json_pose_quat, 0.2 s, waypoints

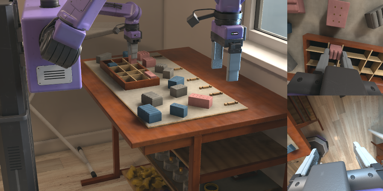R 476 -489 318, 0 0 -100, 0 -100 0, 94. L 419 484 80, 0 0 -100, 19 -98 0, 32. Base. Camera 46 -1490 679, 20 91 -37, 98 -21 -1
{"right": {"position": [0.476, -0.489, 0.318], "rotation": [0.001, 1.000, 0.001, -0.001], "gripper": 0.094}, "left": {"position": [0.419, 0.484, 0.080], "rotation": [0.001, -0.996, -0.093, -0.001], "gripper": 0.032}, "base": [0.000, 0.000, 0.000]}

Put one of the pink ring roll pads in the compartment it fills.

{"left": {"position": [0.419, 0.484, 0.060], "rotation": [0.000, -0.996, -0.085, -0.001], "gripper": 0.023}}
